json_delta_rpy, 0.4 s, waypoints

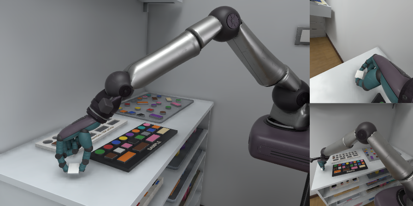R 491 558 30, -10 12 -99, 78 62 0, 13, tips 15 27 124, 15 65 125, 6 45 63, -10 42 56, -22 42 51. Base. Camera 36 931 362, 50 -83 -27, -85 -53 5

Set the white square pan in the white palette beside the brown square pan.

{"arm": {"position": {"x": 1.5, "y": -1.3, "z": -4.6}, "rotation": {"roll": 16.5, "pitch": 12.9, "yaw": 1.9}, "grip": 0.00, "thumb": {"thumb_x": 1.0, "thumb_y": 10.6, "thumb_z": -2.7}, "index": {"index_x": 1.5, "index_y": -10.6, "index_z": -2.8}, "middle": {"middle_x": 0.0, "middle_y": -0.7, "middle_z": -0.2}, "ring": {"ring_x": -0.5, "ring_y": -0.5, "ring_z": 0.5}, "little": {"little_x": 0.5, "little_y": -0.4, "little_z": 0.3}}, "base": {"forward": 0.0, "left": -0.1, "turn_left": 0.0}}
